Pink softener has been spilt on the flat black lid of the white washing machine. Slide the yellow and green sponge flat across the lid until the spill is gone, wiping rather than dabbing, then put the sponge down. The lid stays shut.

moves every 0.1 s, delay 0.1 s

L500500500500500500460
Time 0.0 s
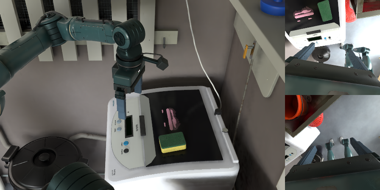C538 R478631301500600499467499406110e425587249 L487639416500600500467500406110e429603460

L504504501500498498460
L509510502501495496462
L517520503501492492500
L526529505500487487500
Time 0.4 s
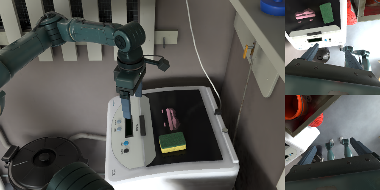C538 R477631301500600499467499406110e425587249 L490642417505600501472502404082e429603460

L531535506500484484500
L534538506499484483500
L534538506498484483500
L533536507497484483500
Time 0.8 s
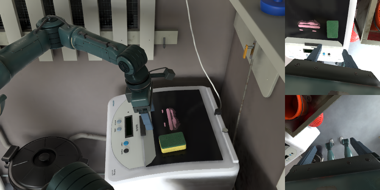C538 R477631301500600499467500406110e425587249 L504657420527596504496505400067e427606461

L527529505497487485500
L518520503497491490500
L511511502498495494500
L504504501
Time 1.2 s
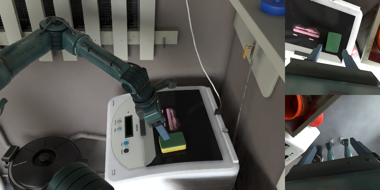C538 R478631301500600499467500406110e425587249 L514669422543590506514500401067e429606460

L501500500500500499500
L500500500
hold
L502503500
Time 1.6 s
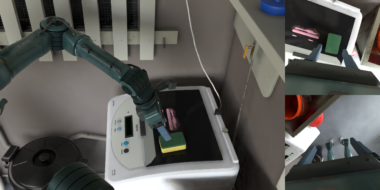C538 R478631301500600499467500406110e425587249 L515669422544589506514500401067e429606460

L506508500
L509514501
L511518501
L510520501
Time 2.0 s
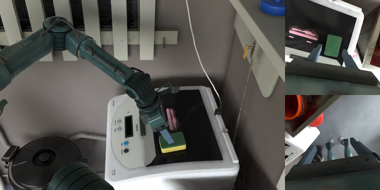C538 R478631301500600499467499406110e425587249 L518674422544589506515500401067e432606459

L507519500
L505516500
L503514501
L502510501
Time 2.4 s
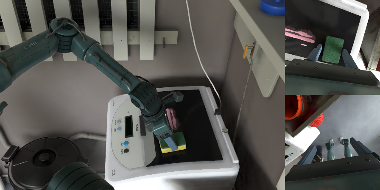C538 R477631301500600499467499406110e425587249 L521682422544590506515500401067e436605456

hold
hold
L500500500499500500476
hold
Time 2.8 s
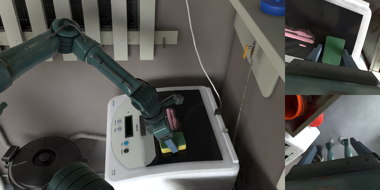C538 R477631301500600499467499406110e425587249 L521684422544589506514500401067e437606456

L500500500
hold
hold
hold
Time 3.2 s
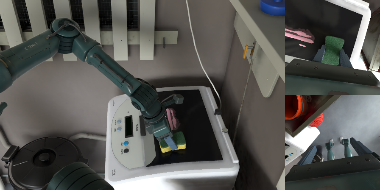C538 R477631301500600499467500406110e425587249 L521683422544590505514499401044e437606456

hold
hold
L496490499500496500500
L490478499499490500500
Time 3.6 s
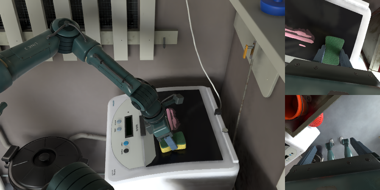C538 R478631301500600499467499406110e425587249 L521683422544590506515499401044e437606456

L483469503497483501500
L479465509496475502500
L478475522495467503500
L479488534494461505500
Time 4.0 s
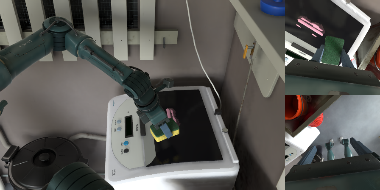C538 R477631301500600499467500406110e425587249 L513669425539591515545495411052e431606459

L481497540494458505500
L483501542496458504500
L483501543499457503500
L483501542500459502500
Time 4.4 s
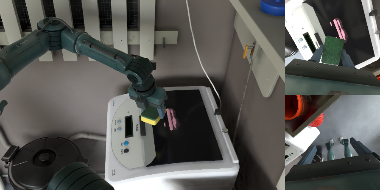C538 R477631301500600499467500406110e425587249 L504668443519594527589494456055e427607461

L485501535502465501500
L488501527503473500500
L494500514502486500500
hold
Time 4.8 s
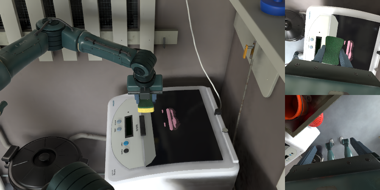C538 R478631301500600499467500406110e425587249 L498669457503594534600496502044e426607462

L500500500500499500500
hold
hold
L501514501
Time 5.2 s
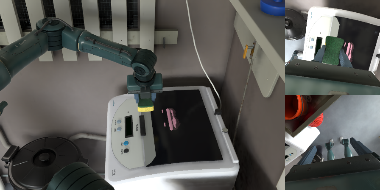C538 R478631301500600499467499406110e425587249 L498669457503594534600496504044e426607462

L502529501
L503538501
L504539502
L506525501
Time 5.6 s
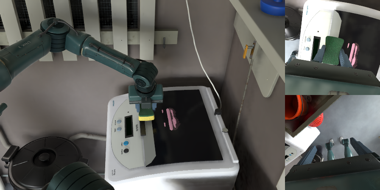C538 R478631301500600499467499406110e425587249 L499682458502594534600496504044e428608461

L508510500500501499500
L511502499500503497500
L513501500501506496500
L515501500501507495500
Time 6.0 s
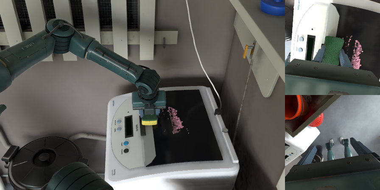C538 R477631301500600499467500406110e425587249 L503686458506594535600493501044e432608459

L515500500501508495500
L514499500501509497500
L514499500500509499500
Re500500500 L514499499501510500500e507496496
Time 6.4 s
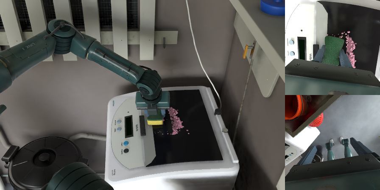C538 R477631301500600499467500406110e425587249 L509686458515593535599488489044e433608458

L514499499501510500500
L516498499501510501500
L518499500501511502500
L520499500501512502500
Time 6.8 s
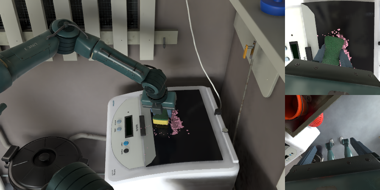C538 R477631301500600499467500406110e425587249 L515685457519592534596490474044e437607456

L521499498501514503500
L519499490501519503500
L515500481501524502500
L508500472501529501500
